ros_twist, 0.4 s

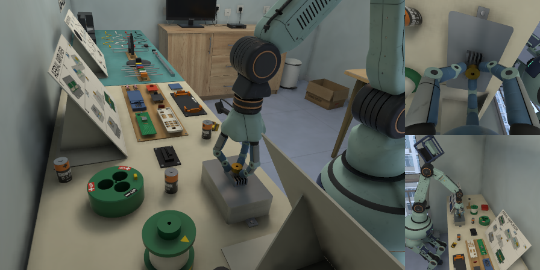R 328 128 908, 0 1 -100, -99 -11 0, 27, tips 0 -21 147, 19 11 147, -19 11 147. Base. Camera 401 634 1287, 2 -86 -51, -100 -6 6

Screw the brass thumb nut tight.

twist: {linear: {x: 0.000, y: 0.000, z: 0.000}, angular: {x: 0.00, y: 0.00, z: -0.70}}
gripper: {position: 0.008}
thumb: {thumb_x: 0.000, thumb_y: 0.003, thumb_z: -0.002}
index: {index_x: -0.006, index_y: -0.004, index_z: -0.004}
middle: {middle_x: 0.001, middle_y: -0.001, middle_z: -0.002}
cmd_vel: {linear: {x: 0.000, y: 0.000}, angular: {z: 0.000}}
